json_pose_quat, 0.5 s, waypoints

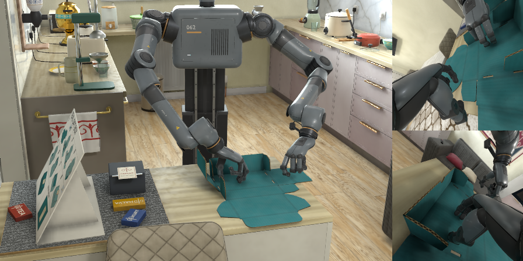R 529 60 899, 5 1 -100, -13 99 0, 43, tips 17 17 124, 26 77 124, 6 77 124, -13 40 67. L 570 281 928, 17 4 -98, -71 69 -9, 28, tips 17 -16 108, 27 -77 109, 6 -44 75, -13 -40 67. Base. Camera 2188 -128 1686, -94 4 -34, 4 100 0
{"right": {"position": [0.529, 0.060, 0.899], "rotation": [0.024, -0.065, 0.998, 0.001], "gripper": 0.043, "thumb": [0.017, 0.017, 0.124], "index": [0.026, 0.077, 0.124], "middle": [0.006, 0.077, 0.124], "ring": [-0.013, 0.040, 0.067]}, "left": {"position": [0.570, 0.281, 0.928], "rotation": [0.086, -0.392, 0.916, -0.015], "gripper": 0.028, "thumb": [0.017, -0.016, 0.108], "index": [0.027, -0.077, 0.109], "middle": [0.006, -0.044, 0.075], "ring": [-0.013, -0.040, 0.067]}, "base": [0.000, 0.000, 0.000]}

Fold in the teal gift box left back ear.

{"right": {"position": [0.528, 0.060, 0.881], "rotation": [0.026, -0.064, 0.998, -0.002], "gripper": 0.052, "thumb": [0.019, 0.016, 0.124], "index": [0.027, 0.091, 0.125]}, "left": {"position": [0.584, 0.283, 0.910], "rotation": [0.085, -0.393, 0.916, -0.015], "index": [0.026, -0.077, 0.109], "ring": [-0.013, -0.040, 0.066]}}
